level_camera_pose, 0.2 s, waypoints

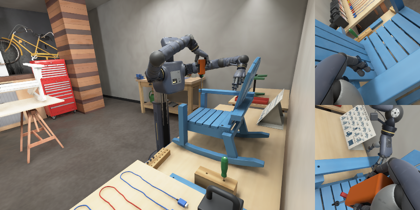R 320 101 1175, -2 100 -1, 99 2 12, 37, tips 19 20 124, 20 71 125, 5 73 125, -13 67 123, -28 67 109. L 579 267 1156, 0 100 0, 62 0 79, 74, tips 15 -2 124, 24 -91 126, 6 -91 125, -10 -40 66, -21 -39 60. Base. Camera 664, -2 30 95, 100 7 0
R580525544498600499599502512037t500500500i500500500m500500500r500500500l500500500 L645567539500600500562500579074t500500500i500500500m500500500r500500500l500500500 B500500500

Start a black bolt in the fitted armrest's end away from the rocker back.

R592518566498600498599502510021t500532490i499484496m499485495r500499500 L645567539500600499562500578072
